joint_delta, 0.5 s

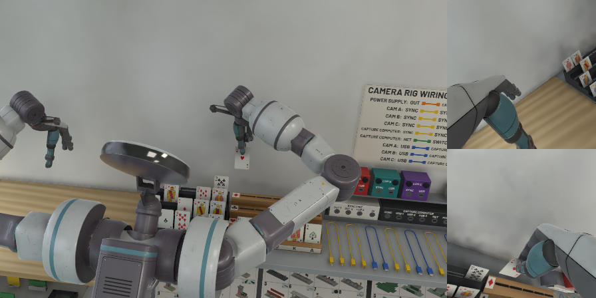R joints 147 46 -83 106 -102 98 -116, 748 -181 290, -9 -7 -99, 99 -15 -7, 0, tips 21 49 154, 25 66 155, 9 54 87. L joints 123 96 -45 128 96 -92 34, 490 450 304, 0 0 -100, -100 0 0, 119, tips 21 14 152, 30 -130 154, 6 -130 154. Torso joints 279. Camera -953 -417 1117, 88 16 -44, 20 -98 4

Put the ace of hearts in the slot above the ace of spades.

R479634496533507477407500t501504499i501496499m500500500 L500499500500499499500500
